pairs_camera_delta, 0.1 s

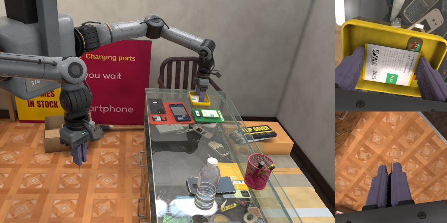R -269 146 929, -9 86 49, -54 38 -76, 9. L 176 -78 1658, -9 86 50, 9 50 -86, 78. Base. Camera 1723, 9 -86 -50

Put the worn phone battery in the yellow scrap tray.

R: position x=+0 y=+0 z=+0 grip=-9 | L: position x=-1 y=+2 z=+2 rotation rx=+0.3 ry=+0.1 rz=-0.1 grip=+15 | base forward=+0 left=+0 turn_left=+0.0
